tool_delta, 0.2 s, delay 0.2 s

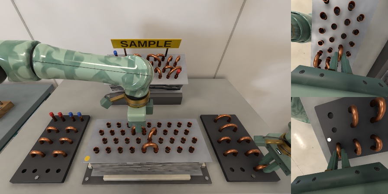R 418 480 190, 1 100 0, 0 0 100, 12. L -23 369 275, 0 100 1, -1 -1 100, 12. Base. Head 0 41. Camera 526, 0 65 76, 100 0 0

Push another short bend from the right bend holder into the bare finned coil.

R502501452500500500488 L501500486500500500515 B500500500
